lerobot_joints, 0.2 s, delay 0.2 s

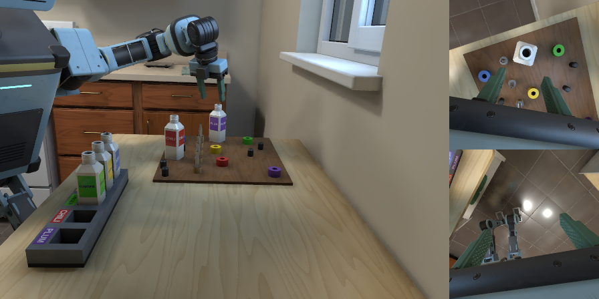R joints 153 62 -78 124 -56 112 -110, 358 -279 1041, 0 0 -100, 0 -100 0, 110. L joints 64 101 -14 114 88 -109 -64, 362 562 952, -5 32 -95, 99 14 0, 58. Torso joints 293. Base. Camera 1062 -317 1153, -56 76 -32, 80 60 4
{"right_j1.pos": 152.7, "right_j2.pos": 62.2, "right_j3.pos": -77.8, "right_j4.pos": 123.9, "right_j5.pos": -56.1, "right_j6.pos": 111.8, "right_j7.pos": -110.1, "right_grip.pos": 100, "left_j1.pos": 63.6, "left_j2.pos": 100.8, "left_j3.pos": -14.5, "left_j4.pos": 114.5, "left_j5.pos": 88.1, "left_j6.pos": -108.7, "left_j7.pos": -64.4, "left_grip.pos": 53, "t1.pos": 293.0, "forward.pos": 0.0, "left.pos": 0.0, "turn_left.pos": 0.0}

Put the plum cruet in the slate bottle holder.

{"right_j1.pos": 152.6, "right_j2.pos": 62.2, "right_j3.pos": -77.9, "right_j4.pos": 124.0, "right_j5.pos": -56.2, "right_j6.pos": 111.7, "right_j7.pos": -110.0, "right_grip.pos": 100, "left_j1.pos": 64.2, "left_j2.pos": 108.8, "left_j3.pos": -23.2, "left_j4.pos": 112.7, "left_j5.pos": 87.6, "left_j6.pos": -98.6, "left_j7.pos": -71.5, "left_grip.pos": 53, "t1.pos": 293.8, "forward.pos": 0.0, "left.pos": 0.1, "turn_left.pos": 0.0}
